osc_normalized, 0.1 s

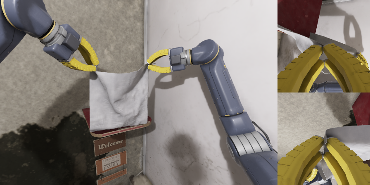R 730 -114 1514, 48 86 -17, -8 -15 -98, 0. L 632 111 1510, 67 -47 -57, 46 -33 82, 0. Camera 113 -9 1536, 97 -9 -24, -9 -100 0

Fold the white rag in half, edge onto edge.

[-0.002, -0.005, 0.023, 0.000, 0.000, 0.000, 1.00, -0.009, -0.004, 0.022, -0.003, 0.003, 0.008, 1.00]
